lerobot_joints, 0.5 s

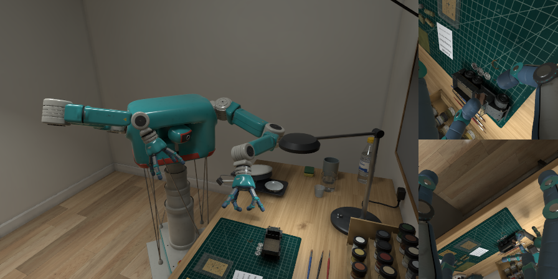R joints 110 64 -87 130 96 -56 34, 385 -96 190, 21 35 -91, 50 76 41, 126, tips 0 -73 123, 72 0 123, 0 72 123, -72 0 123. L joints 68 42 -57 92 -131 63 -97, 628 122 86, 60 -26 -76, -78 -40 -48, 29, tips 0 21 111, 94 0 111, 0 -21 111, -96 0 108. Torso joints 331. Camera 1367 -229 666, -89 28 -35, 32 95 -5
{"right_j1.pos": 109.6, "right_j2.pos": 64.2, "right_j3.pos": -87.1, "right_j4.pos": 130.1, "right_j5.pos": 95.8, "right_j6.pos": -55.6, "right_j7.pos": 33.8, "right_grip.pos": 100, "right_thumb_x.pos": 0.0, "right_thumb_y.pos": -72.5, "right_thumb_z.pos": 123.2, "right_index_x.pos": 72.4, "right_index_y.pos": 0.0, "right_index_z.pos": 123.3, "right_middle_x.pos": 0.0, "right_middle_y.pos": 72.4, "right_middle_z.pos": 123.3, "right_ring_x.pos": -72.4, "right_ring_y.pos": 0.0, "right_ring_z.pos": 123.3, "left_j1.pos": 67.6, "left_j2.pos": 41.9, "left_j3.pos": -56.6, "left_j4.pos": 92.2, "left_j5.pos": -130.8, "left_j6.pos": 63.1, "left_j7.pos": -96.6, "left_grip.pos": 23, "left_thumb_x.pos": 0.0, "left_thumb_y.pos": 21.5, "left_thumb_z.pos": 111.3, "left_index_x.pos": 93.8, "left_index_y.pos": 0.0, "left_index_z.pos": 110.7, "left_middle_x.pos": 0.0, "left_middle_y.pos": -20.9, "left_middle_z.pos": 111.1, "left_ring_x.pos": -96.2, "left_ring_y.pos": 0.0, "left_ring_z.pos": 108.3, "t1.pos": 330.5}

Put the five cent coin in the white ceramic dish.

{"right_j1.pos": 109.5, "right_j2.pos": 67.0, "right_j3.pos": -87.1, "right_j4.pos": 131.3, "right_j5.pos": 96.9, "right_j6.pos": -57.3, "right_j7.pos": 31.3, "right_grip.pos": 100, "right_thumb_x.pos": 0.0, "right_thumb_y.pos": -72.5, "right_thumb_z.pos": 123.2, "right_index_x.pos": 72.3, "right_index_y.pos": 0.0, "right_index_z.pos": 123.3, "right_middle_x.pos": 0.0, "right_middle_y.pos": 72.3, "right_middle_z.pos": 123.3, "right_ring_x.pos": -72.3, "right_ring_y.pos": 0.0, "right_ring_z.pos": 123.3, "left_j1.pos": 72.6, "left_j2.pos": 28.8, "left_j3.pos": -62.0, "left_j4.pos": 72.6, "left_j5.pos": -136.0, "left_j6.pos": 51.9, "left_j7.pos": -106.8, "left_grip.pos": 23, "left_thumb_x.pos": 0.0, "left_thumb_y.pos": 21.4, "left_thumb_z.pos": 111.2, "left_index_x.pos": 97.0, "left_index_y.pos": 0.0, "left_index_z.pos": 107.6, "left_middle_x.pos": 0.0, "left_middle_y.pos": -20.6, "left_middle_z.pos": 111.5, "left_ring_x.pos": -96.5, "left_ring_y.pos": 0.0, "left_ring_z.pos": 108.0, "t1.pos": 330.5}
